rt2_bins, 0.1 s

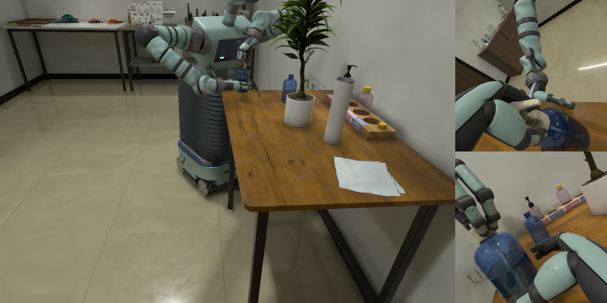R 442 -146 804, -49 85 -21, 87 50 0, 81, tips 13 -7 104, 18 88 105, 4 86 105. L 433 -126 887, 0 0 -100, -29 96 0, 21, tips 12 -23 104, 21 -56 105, 6 -56 105. Base. Camera 1446 -952 1180, -70 52 -49, 58 81 2

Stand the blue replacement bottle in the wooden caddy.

0 133 119 128 128 128 128 3 128 128 128 128 128 128 128 128 128 128 128 128 128 128 128 237 128 128 128 128 128 128 128 128 128 128 128 128
